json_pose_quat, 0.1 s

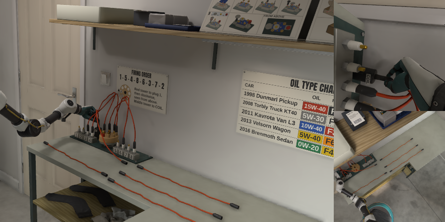R 664 -499 926, 12 -83 -55, 99 8 9, 1, tips 15 36 124, 16 59 126, 7 45 63, -11 43 55, -22 42 50. Base. Camera -1494 -1263 1595, 96 14 -25, 16 -98 6
{"arm": {"position": [0.664, -0.499, 0.926], "rotation": [0.374, 0.613, 0.632, -0.291], "gripper": 0.001, "thumb": [0.015, 0.036, 0.124], "index": [0.016, 0.059, 0.126], "middle": [0.007, 0.045, 0.063], "ring": [-0.011, 0.043, 0.055], "little": [-0.022, 0.042, 0.050]}, "base": [0.000, 0.000, 0.000]}

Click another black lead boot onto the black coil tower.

{"arm": {"position": [0.664, -0.499, 0.927], "rotation": [0.364, 0.608, 0.639, -0.300], "gripper": 0.000, "thumb": [0.022, 0.067, 0.109], "index": [0.023, 0.023, 0.107], "ring": [-0.011, 0.044, 0.055], "little": [-0.021, 0.042, 0.051]}}
